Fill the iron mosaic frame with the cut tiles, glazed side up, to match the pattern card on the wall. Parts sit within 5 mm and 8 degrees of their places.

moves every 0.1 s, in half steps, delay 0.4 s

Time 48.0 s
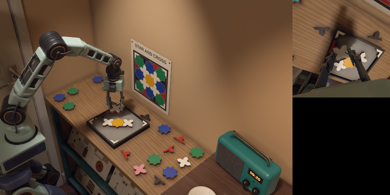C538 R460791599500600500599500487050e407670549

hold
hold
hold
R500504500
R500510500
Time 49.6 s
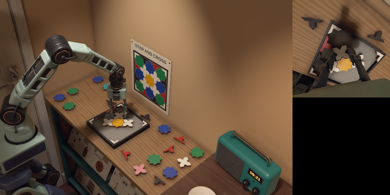C538 R463799595500600500600500494050e412673549

R498474501
R496464505
R492460514500504500492
R483468532500512500500
R473486551501520502490
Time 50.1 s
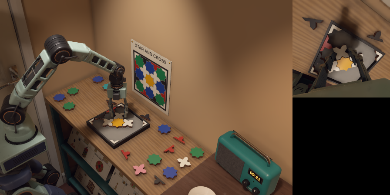C538 R463798595500600500600500494057e411673549

R464500575501530502500
R455508589500536500490
R455514589500534500500
R462518576500528500500e501516543
R473518554500520500500
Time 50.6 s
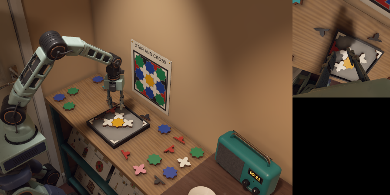C538 R458790603500600500598500482042e406670551

R483516535502512499500
R490512519
R495510507
R499504503501500502500
hold
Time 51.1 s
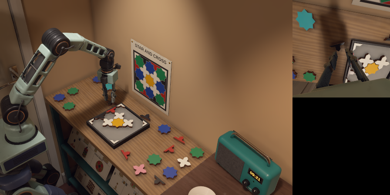C538 R448794623500600499591499458033e406673564

hold
hold
R500512500
R500524500500502500500
R498528501
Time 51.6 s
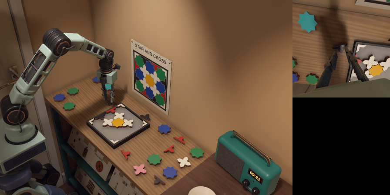C538 R447796625500600500590500456033e406674566

R498526501
R500520500
R500514500
hold
hold
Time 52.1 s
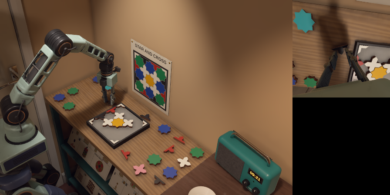C538 R447801625500600500590500456033e407676567

R500500500500500500477
hold
hold
hold
hold
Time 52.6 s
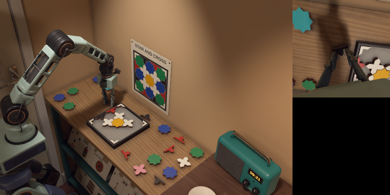C538 R447803625500600500590500456033e408677568

hold
R500498500
R500486500
R500474500
R500464500
R500458500
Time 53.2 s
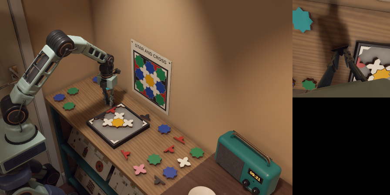C538 R447804625500600500590500456019e409677568

R504460495500502500500
R514466488500504500500
R528474476500512500500
R542482463500520500500
R560490447500528500500
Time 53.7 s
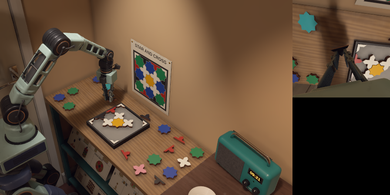C538 R447795625500600500590500455019e406674566

R575500433500534500500
R572510435500532500500
R563516445500528500500
R546518459499520498500
R529516475499512498500
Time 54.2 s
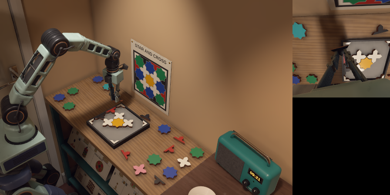C538 R459790615500600500580500440019e406672561

R514512488
R506508494
hold
hold
R500500500
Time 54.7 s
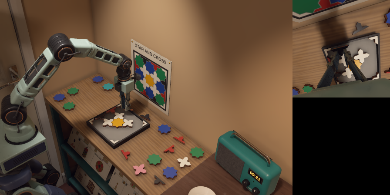C538 R472794603500600500567500425019e412676558

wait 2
R501504502
R501510502
R500516500
R498518501
R498518501
R500514500
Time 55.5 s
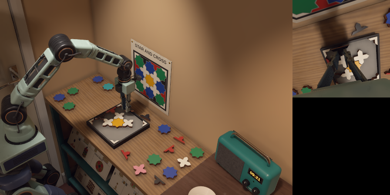C538 R472795603500600500567500426019e413677558

R500510500
R500506500
hold
hold
R500500500500500500510
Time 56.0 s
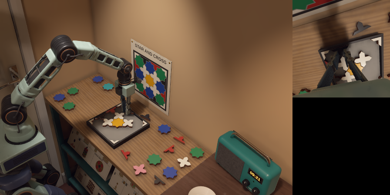C538 R472800603500600500567500426019e414679559

R500500500500500500507
hold
hold
R500498500
R500488500
R500474500
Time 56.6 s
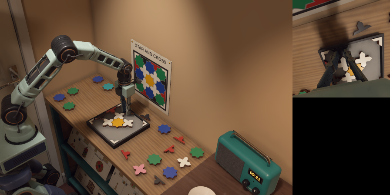C538 R472800603500600500567500426027e414679559

R497462506
R492460514500500500506
R484468529500496500500
R476480543500494500512
R464492563500492500500
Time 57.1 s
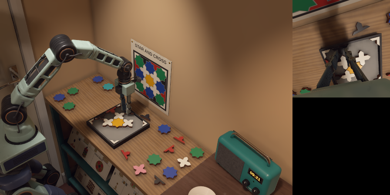C538 R472796603500600500567500426027e413678559

R453498581500490500507
R446502593498488501500e494512540
R443500600501488502508
R441500601501488502500
R441500601500488500508
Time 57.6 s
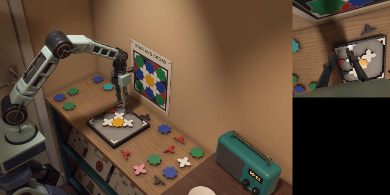C538 R465790615500600500571500429040e409675562

R441500603500486500500
R441500603502486499508
R442500603502486499500
R441502603503486501507
R441508601501488502500
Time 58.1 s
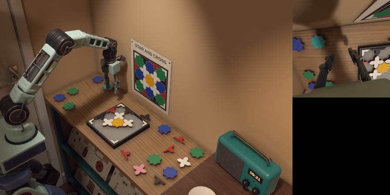C538 R449790643500600499578500438058e407679575

R446510593500490500508
R455514580502490499500
R461516567502492499500
R472518549502494499500
R482518533
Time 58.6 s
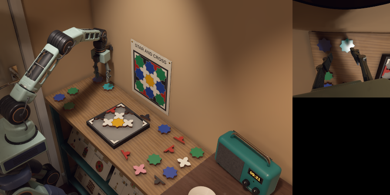C538 R433791671499600499586500448073e402690592

R492514518
R498508508
hold
hold
hold
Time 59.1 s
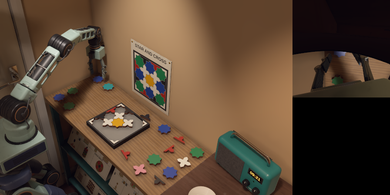C538 R425796685500600499588499453078e398701604

R497510499
R497522499
R497526499500498500500
R497524499
R497518499
R500510500
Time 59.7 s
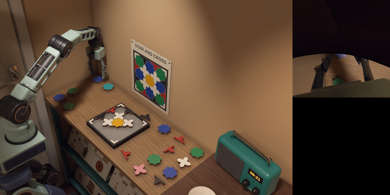C538 R424798685500600500588500453078e398702605

R502504499
R500502500500500500477
R500500500
hold
hold
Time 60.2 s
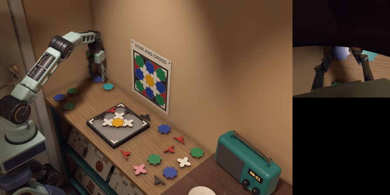C538 R424803685500600500589500454078e398704605

R500498500
R500488500
R500474500
R502462492
R504456482
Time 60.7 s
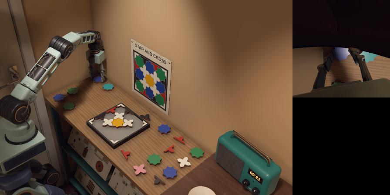C538 R424803685500600500589500454065e398704605

R509458463
R515464444e515450453
R523474421
R531482399498498501500
R532490384
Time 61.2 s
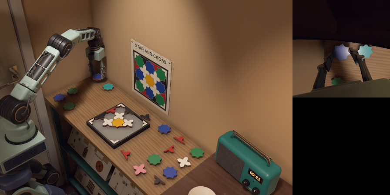C538 R425794682501600500589500454065e398696601

R535496373498498501500
R538500370
R538500370
R537500372498498501500
R536500371
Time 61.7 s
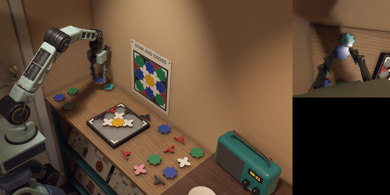C538 R431789660500600500589500455065e401682585

R537500372497498499500
R533502381
R529510395
R524516416
R519518439
